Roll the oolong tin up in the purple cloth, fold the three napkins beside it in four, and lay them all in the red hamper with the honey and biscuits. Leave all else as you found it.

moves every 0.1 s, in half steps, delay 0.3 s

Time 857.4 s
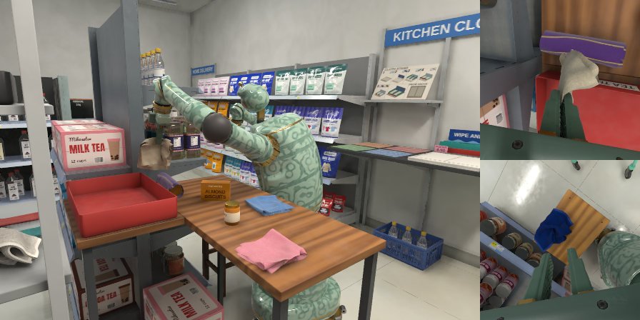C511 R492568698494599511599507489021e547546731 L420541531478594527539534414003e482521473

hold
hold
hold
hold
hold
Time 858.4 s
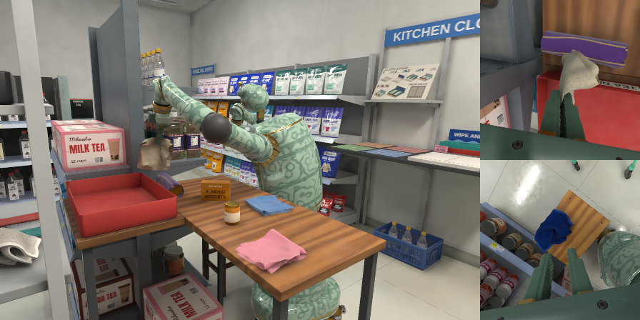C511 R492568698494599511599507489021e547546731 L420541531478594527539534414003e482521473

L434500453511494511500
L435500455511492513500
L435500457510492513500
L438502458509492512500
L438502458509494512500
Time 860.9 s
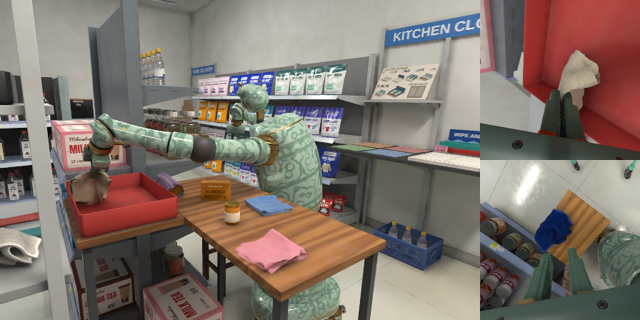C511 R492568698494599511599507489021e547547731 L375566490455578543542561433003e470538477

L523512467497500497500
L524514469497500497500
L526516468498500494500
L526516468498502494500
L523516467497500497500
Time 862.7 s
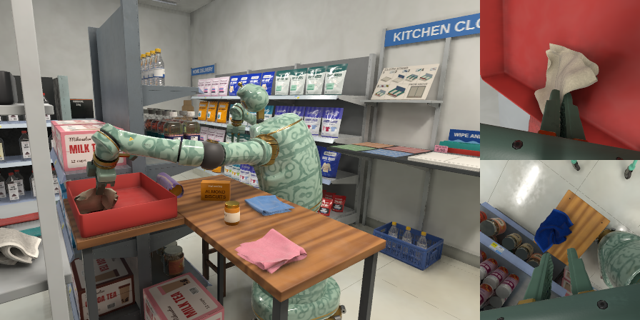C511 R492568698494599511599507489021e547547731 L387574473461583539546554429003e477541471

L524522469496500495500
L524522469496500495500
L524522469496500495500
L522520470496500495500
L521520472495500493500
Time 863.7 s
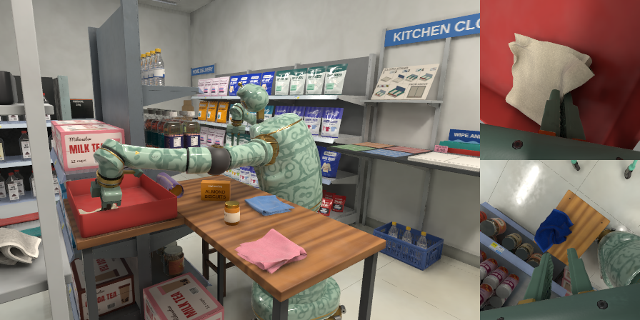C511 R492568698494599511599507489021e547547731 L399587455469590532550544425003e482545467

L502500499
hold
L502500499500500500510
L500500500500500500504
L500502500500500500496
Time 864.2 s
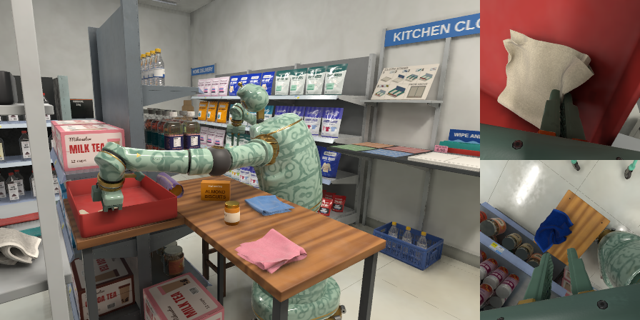C511 R492568698494599511599507489021e547547731 L400589454470591530551542425003e483545467

hold
hold
hold
L502498499500500500506
hold
hold
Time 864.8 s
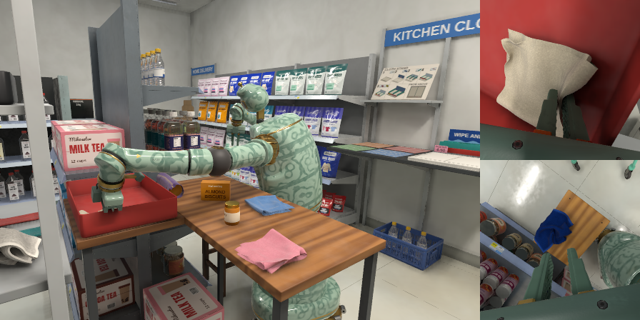C511 R492568698494599511599507489021e547547731 L400589453470591530551542425009e483545467

L504494499
L505490496
L506484493
L508478493500500500503
L510472492
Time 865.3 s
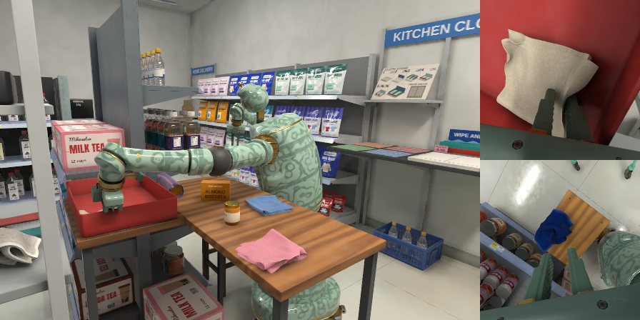C511 R492568698494599512599507489021e547547731 L401589453471591530551542425015e483545466

L511468489
L513464489
L513460489500500500505
L517460493497500499500e507478497
L521458498494500496506
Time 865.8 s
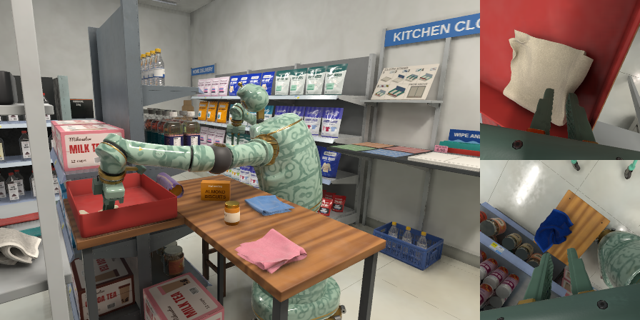C511 R492568698494599512599507489021e547547731 L403582451470591530551542425018e483543466

L529454503494500496500
L533454508494500496505
L537454511493500494500
L542456513493500494506
L545464516493500494500
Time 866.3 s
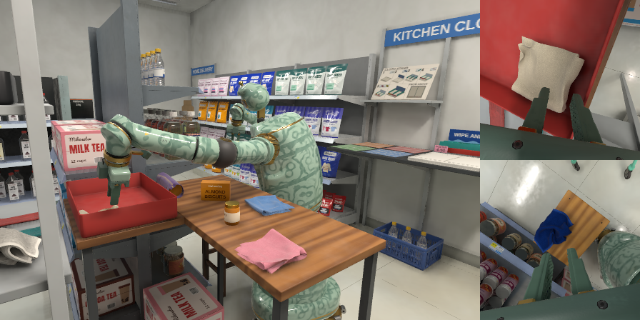C511 R492568698495599511599507489021e547546731 L409569450473592526552537423034e489538464

L545472516494500496500
L547478516496500495500
L551484514496500495505
L553488513494500496500
L557488514494500496500
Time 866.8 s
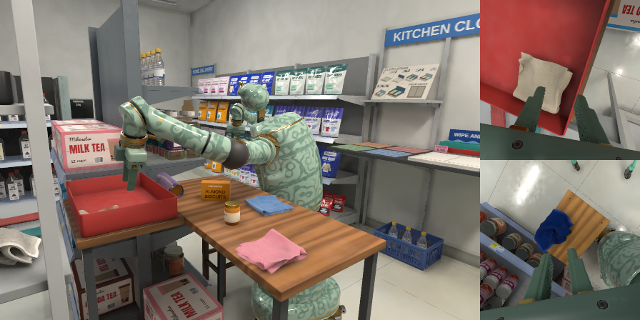C511 R492568698494599512599507489021e547546731 L420561453476595520554531422040e496538461

L562490516495500498500
L565492517495500498505
L569494516494500496500e541528490
L566496515494500496500e536528494
L542498509
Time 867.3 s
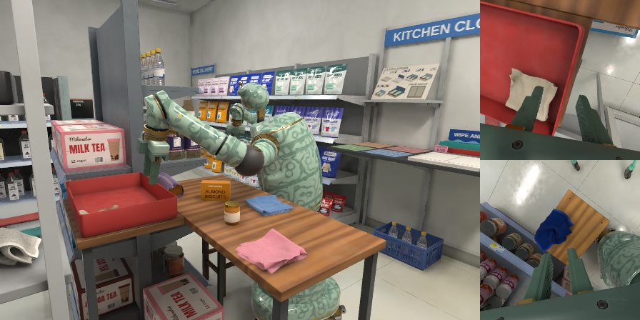C511 R492568698494599512599507489021e547546731 L437557458478597514555524420050e510544456

L517498504499502498500
hold
hold
hold
B498503502
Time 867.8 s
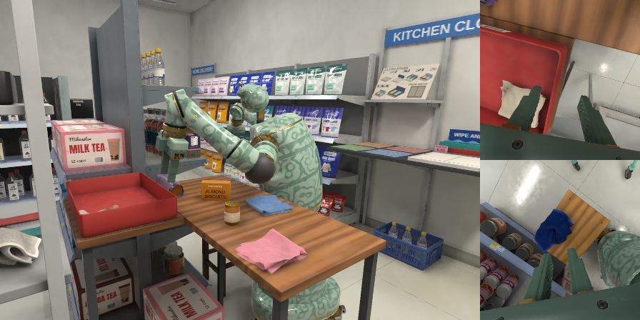C511 R492568698494599512599507489021e547547731 L446557459479597511555521419050e515548455

B494507507
B489513512
B484518516
B480523520
B476527524
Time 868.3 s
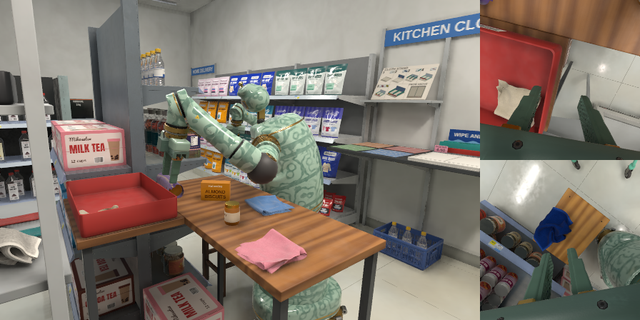C511 R492568694494599511599507491021e546547727 L450557454480597510557520420050e520547451

B472531528
B469534531
B466538534
B464540536
B463541538
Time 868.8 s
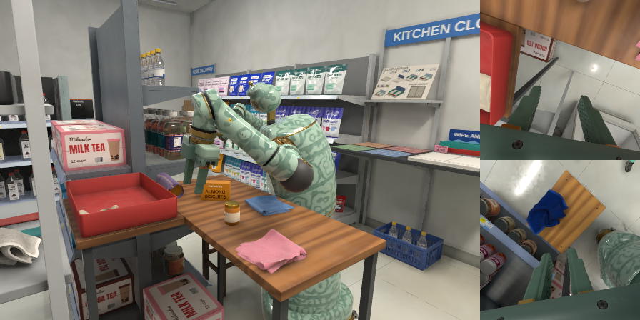C511 R494568673493599511600507499021e545547713 L472557430479597509563520425050e538547435

B463541538
B462542538
B463541537
B464539536
B466537534
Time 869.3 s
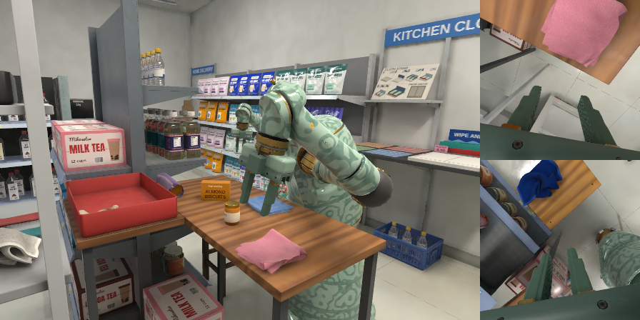C511 R502568634492599510599507514021e546547680 L517557392478597505574520435050e585548405

B469535532
B472532528
B475528525
B479523521
B484518517
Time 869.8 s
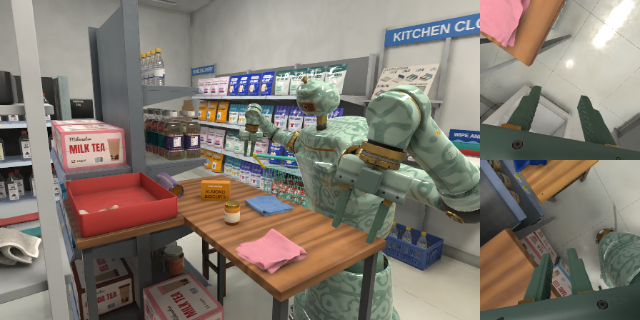C511 R512568607491599509597507525021e550547659 L554557367477597503580521444050e617547390

B489514512
B493508507
hold
hold
hold
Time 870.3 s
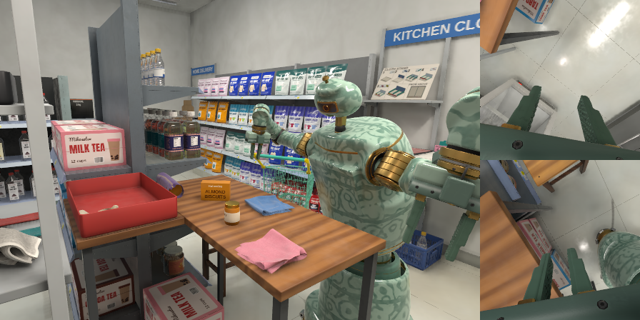C511 R519568591490599508595507531021e554547644 L577557355477597502584521450050e641548381

hold
hold
hold
hold
hold
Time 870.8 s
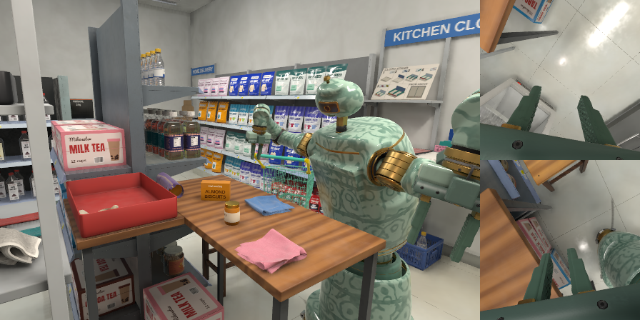C511 R519568592490599508595507531021e554547644 L577557355477597501584521450050e642548381

L475500525499506496500
L449502550498512494500
L439504559499514492500
L443504557499516492500
L443506557500516494500
L443508557500514494500
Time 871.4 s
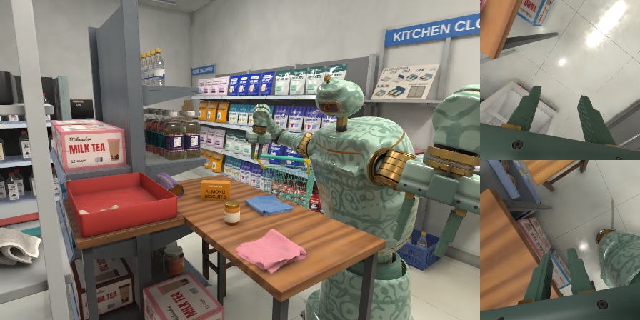C511 R519568592490599508595507531021e554547644 L571557361479598501582518446050e639546380

L444510554500514494500
L446512554500516494500
L448512553500516494500
L450512552498514494500
L450516552498512494500
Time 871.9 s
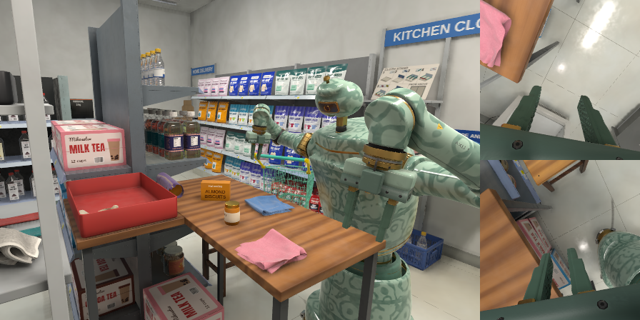C511 R519568592490599508595507531021e554547644 L556559376487599503575512435050e627541378

L452520552498510494500e449484503
L453524549498510494500
L453528549499510496500
L455534548499508496500
L455536548499508496500
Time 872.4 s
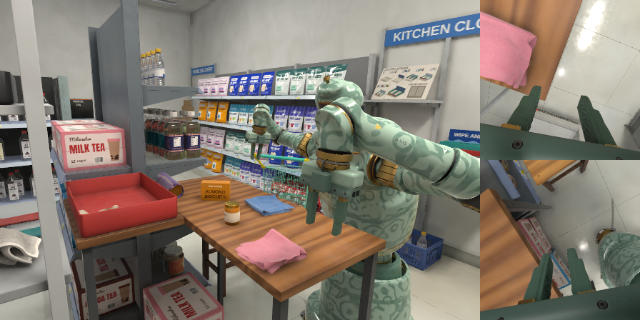C511 R519568592490599508595507531021e554546644 L541565392494600502566505425050e609536378

L456538546499510496500
L461538542499510496500
L476526527
hold
hold
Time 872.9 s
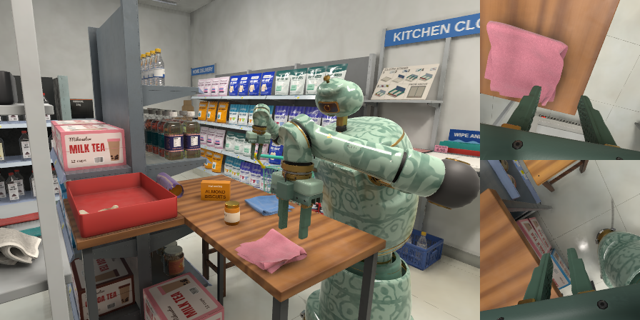C511 R519568592490599508595507531021e554546644 L529574403499600501560501420050e597536380

L502498499500500500500
hold
L499500503500500500496
L494512511
L487526522500500500497
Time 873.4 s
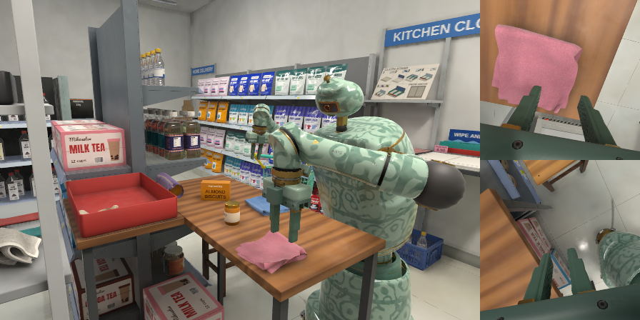C511 R519568592490599508595507531021e554546644 L526577407500600500558500419050e593537381

L485532527
L486530525500500500497
L490528519
L493526514
L495522509
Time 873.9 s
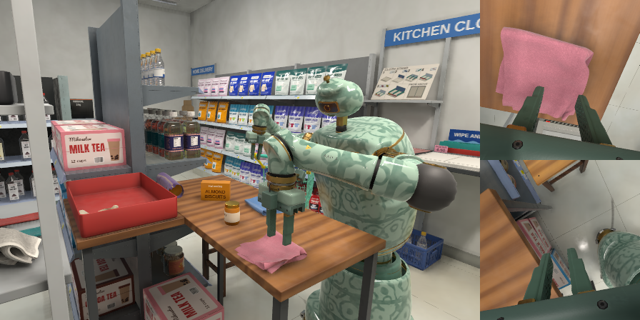C511 R519568592490599508595507531021e554546644 L523583411500600500558500419040e589540383

L498520505
L500520504
L499518503
L499514503
L501512502
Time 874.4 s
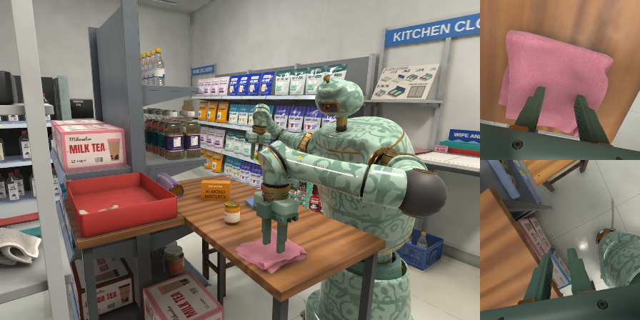C511 R519568592490599508595507531021e554546644 L522589414500600500558500419040e587542383

L501506502
hold
hold
L502500499
hold
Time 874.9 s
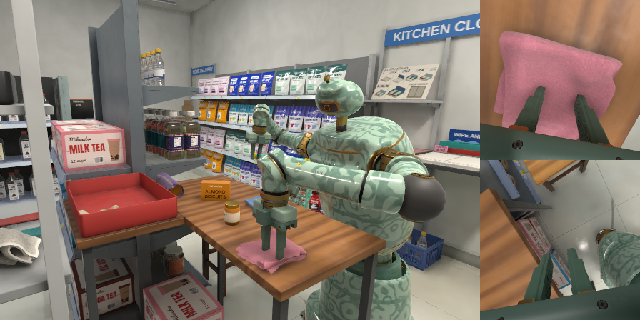C511 R519568592490599508595507531021e554546644 L521593415500600500558500419040e587544383

L503500497
L506500493
L510500487
L511500485
L514500481
L518502480
L520502475
L520500475
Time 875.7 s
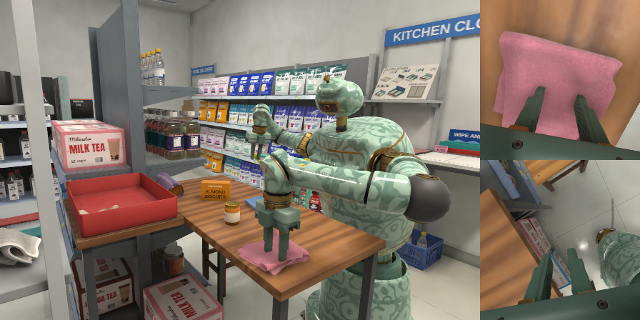C511 R519568592490599508595507531021e554546644 L523593412500600500558500419040e590544382

L512500482
hold
L502502499
hold
L503500497
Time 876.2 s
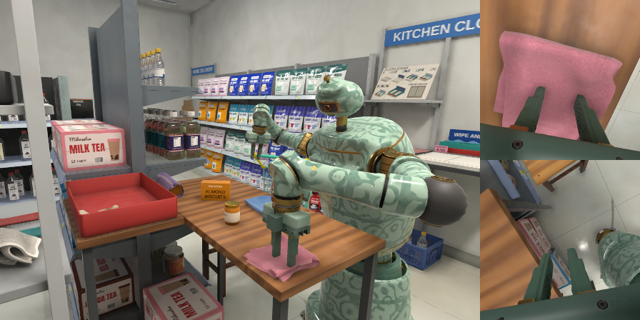C511 R519568592490599508595507531021e554546644 L527593407500600500558500419040e595545380

L511500485
L521502472
L525502471
L521500472
L516500476
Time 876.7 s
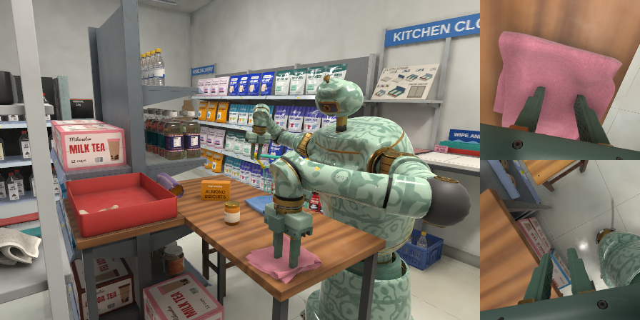C511 R519568592490599508595507531021e554546644 L529593404500600500558500419040e598545379

L514502481
L512502487
L508500493
L503500497
hold
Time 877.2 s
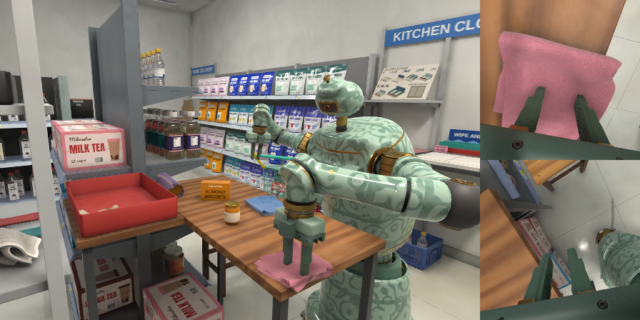C511 R519568592490599508595507531021e554546644 L533593398500600500558500419040e603546378

hold
L502484499
L502468499500500500504
L501462497
L503466497501500502508
L506472493509500507500
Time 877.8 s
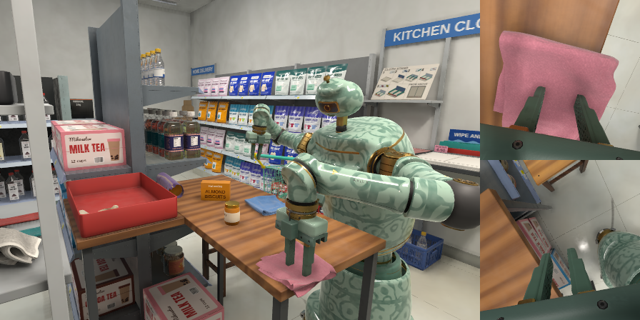C511 R519568592490599508595507531021e554546644 L534592397500600500558500419040e604545378

L509474490518500512504
L516476481522500517500
L523478471522500517504
L527480466524500516500
L526482464524500516504
